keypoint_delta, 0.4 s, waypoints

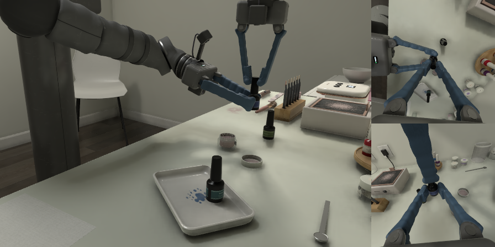R 153 163 682, 82 34 -45, -48 0 -88, 26. L 158 112 678, -1 100 0, 90 0 -44, 12. Camera 264, 1 31 95, 100 -2 0

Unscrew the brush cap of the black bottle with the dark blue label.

R500500500487500478512500523 L499499500492500520512500481
